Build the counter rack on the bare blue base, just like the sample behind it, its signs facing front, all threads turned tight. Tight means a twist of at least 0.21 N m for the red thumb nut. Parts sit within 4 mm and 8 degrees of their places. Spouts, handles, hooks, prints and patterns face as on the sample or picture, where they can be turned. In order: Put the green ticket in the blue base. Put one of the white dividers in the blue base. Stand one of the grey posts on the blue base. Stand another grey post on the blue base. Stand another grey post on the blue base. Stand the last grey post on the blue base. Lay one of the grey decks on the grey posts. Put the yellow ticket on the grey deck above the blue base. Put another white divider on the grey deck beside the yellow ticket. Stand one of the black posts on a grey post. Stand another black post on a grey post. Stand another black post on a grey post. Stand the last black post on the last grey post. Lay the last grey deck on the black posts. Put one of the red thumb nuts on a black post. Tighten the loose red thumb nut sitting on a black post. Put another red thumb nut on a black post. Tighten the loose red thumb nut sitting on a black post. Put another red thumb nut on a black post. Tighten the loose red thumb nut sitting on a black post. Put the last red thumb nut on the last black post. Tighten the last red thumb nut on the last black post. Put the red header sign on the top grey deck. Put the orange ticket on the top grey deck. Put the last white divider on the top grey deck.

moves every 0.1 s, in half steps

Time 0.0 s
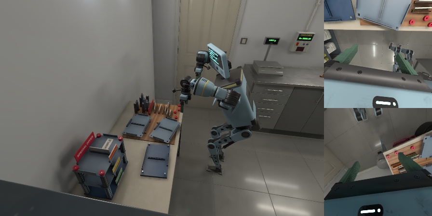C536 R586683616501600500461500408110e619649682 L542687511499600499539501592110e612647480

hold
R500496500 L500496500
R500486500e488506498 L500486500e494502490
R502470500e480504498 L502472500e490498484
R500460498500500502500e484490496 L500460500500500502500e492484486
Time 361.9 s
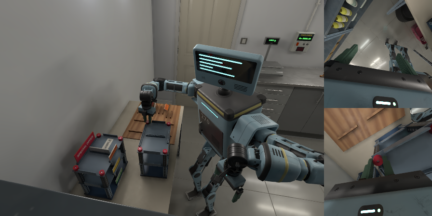C536 R475699479501600500591499458026e494659553 L570683349500600499463501593110e645630333

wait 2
R500504500
R500506500500504500500
R500508500500524500500
R500508500500550500500
R500508500500580498500e500496500
R500508500500604498500e500494500
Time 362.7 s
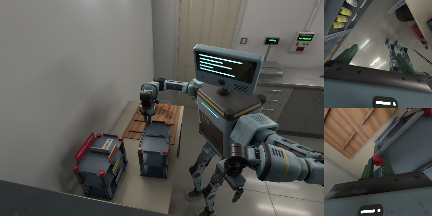C536 R475699479501600500570499429026e494658553 L570683349500600499463501593110e645630333

R500508500500614500500
R500508500500616500500
R500508500500616498500
R500508498498616498500
R500508498498616500500
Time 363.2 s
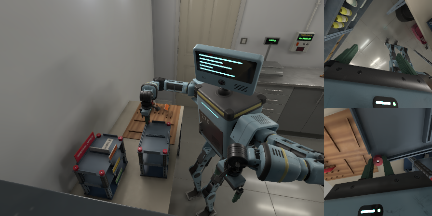C536 R475699479501600500471500404026e494658553 L570683349500600499463501593110e645630333

R500508500498616500500e500496502
R500508498498616500500
R500508498498616500500
R500508498498616500500
R500508500498616500500
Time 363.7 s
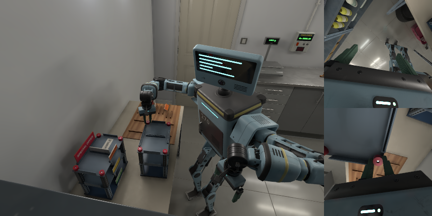C536 R475699479501600500402501481026e494658553 L570683349500600499462501593110e645630333

R500508500500616500500
R500508498500616500500e502496502
R500508498498616500500e502494502
R500508500498616498500
R500508500500616498500
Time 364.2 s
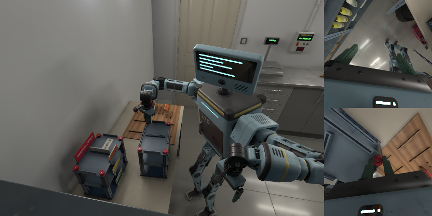C536 R475699479500600500437500578026e494657553 L570683349500600499463501593110e645630333

R500508500500616498500
R500508500498616500500
R500508500498616500500
R500508498498616498500e500496502
R500508498498616498500
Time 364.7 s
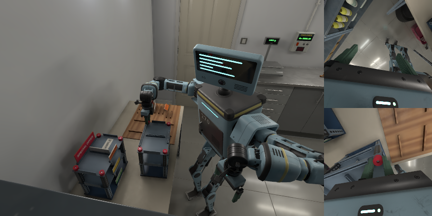C536 R475699479501600500539500592026e494657553 L570683349500600499462501593110e645630333

R500508500498616500500
R500508500500612500500
R500508500500590498500
R500508500498562500500
R500508500500538500500
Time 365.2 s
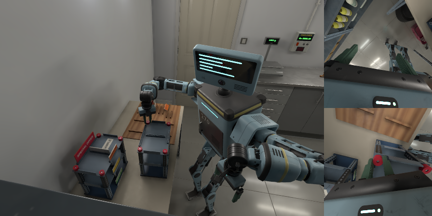C536 R475699479500600500596500528026e494657553 L570683349500600499462501593110e645630333

R500508500500520500510
R500508500500508500504
R498500500
R500482500
R500468500500496500500
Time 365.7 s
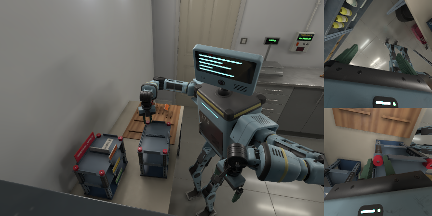C536 R475699479501600500598499520030e494656553 L570683349500600499462501593110e645630333

R500474500500476500500
R500488500500452500500
R500496500500422500500e500494500
R500500500500396500509
R500500500500386500500
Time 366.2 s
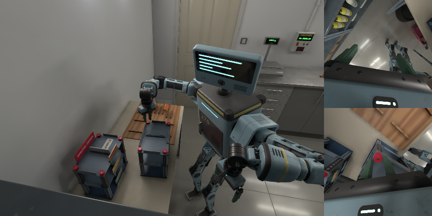C536 R475695479501600500572500569030e494655553 L570683349500600499462501593110e645630333

R500502500500386500500
R500500500500386500500
R500500500500384500500
R500500500500384502500e500498498
R500502500500386502500
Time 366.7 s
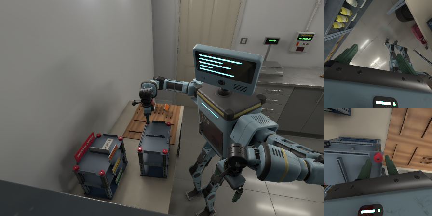C536 R475695479501600500472500596039e494656552 L570683349500600499462501593110e645630333

R500500500500386500500
R500502500502386500500
R500500500500386500500
R500500500500384500500
R500500500500384500500e500498500
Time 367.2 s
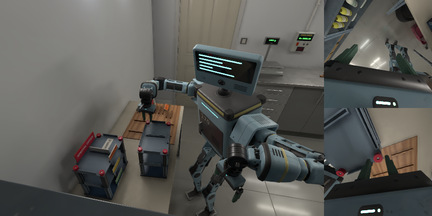C536 R475695479501600500402501520039e494657552 L570683349500600499462501593110e645630333

R500500500500386500500
R498500500500386500500
R500502500500384500500
R500502500500384502500
R500500500500386502500
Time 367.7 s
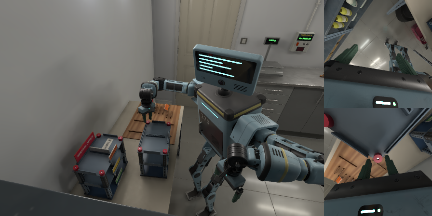C536 R475695479501600500429501430039e494658552 L570683349500600499462501593110e645630333

R500500500500386500500e500496500
R500500500502386500500
R500500500502386500500
R500500500500384500500
R500500500500384500500
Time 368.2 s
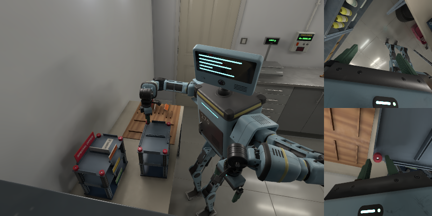C536 R475695479501600500539500408039e493658552 L570683349500600499462501593110e645630333

R500502500500390500500
R500504500500410500500
R500508500500434500500
R500516500500464500500
R500524500
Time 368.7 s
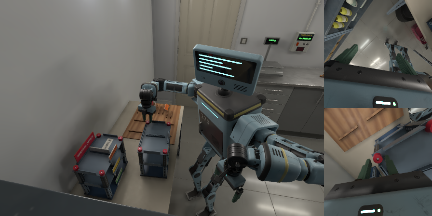C536 R475697479501600500591499458039e493660552 L570683349500600499462501593110e645630333

R500518500e502500504
R500506500500502500461
R500500500
R500502500500500500500
hold
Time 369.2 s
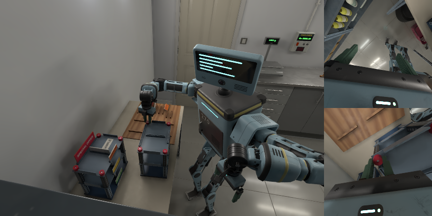C536 R475699479501600500591499458025e494660552 L570683349500600499462501593110e645630333

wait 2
R500506500
R500508500500504500500
R500510500500524500500
R500510500500550500500
R500510500500580500500
R500510500500602500500
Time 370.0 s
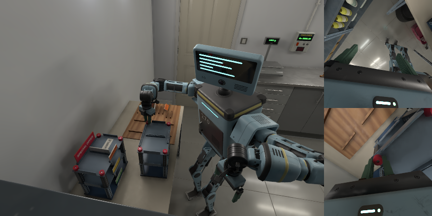C536 R475699479501600500570499429025e494660552 L570683349500600499463501593110e645630333

R500510500500612498500
R500510500500616498500
R500510500500616498500e500498502
R500510500500616500500
R500510500500616500500
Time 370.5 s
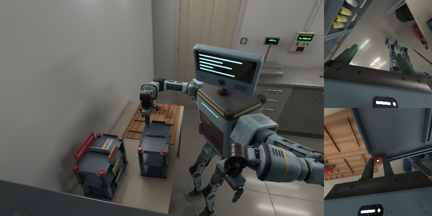C536 R475699479500600500471500404025e494660552 L570683349500600499462501593110e645630333

R500510500500616498500
R500510498498616498500
R500510498498616500500
R500510500500616500500
R500510498500616500500e500498502
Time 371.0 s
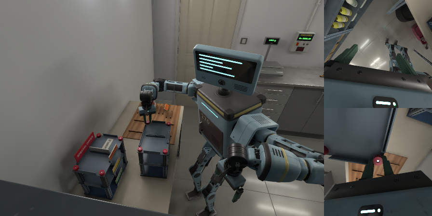C536 R475699479501600500402501481025e494660552 L570683349500600499463501593110e645630333

R500510498500616500500e502496502
R500510500498616500500e502502502
R500510500498616500500e500504502
R500510498500616498500e500504500
R500510498500616498500e500504500
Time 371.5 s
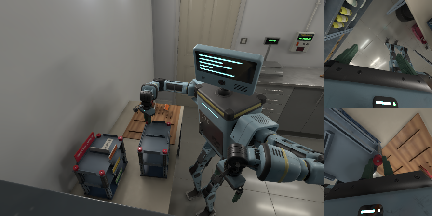C536 R475699479500600500437500578025e494659552 L570683349500600499463501593110e645630333

R500510500498616498500e500502502
R500510500498616500500
R500510500500616500500
R498510500500616498500
R500510500498616500500
